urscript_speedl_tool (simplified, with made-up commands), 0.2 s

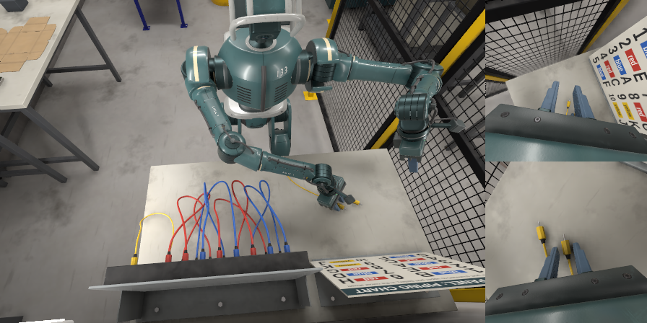R 340 869 305, 50 85 -17, -55 17 -82, 28. L 488 624 340, 43 86 -27, -50 -2 -87, 28. Base. Camera 887, -2 87 49, 100 2 0

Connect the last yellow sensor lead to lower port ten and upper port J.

right: speedl(in_tool([0.000, 0.000, 0.000, 0.00, 0.00, 0.00]), a=5)
right: rq_move(255)
left: speedl(in_tool([0.000, 0.000, 0.000, 0.00, 0.00, 0.00]), a=5)
left: rq_move(190)
set_base([0.000, 0.000, 0.00])
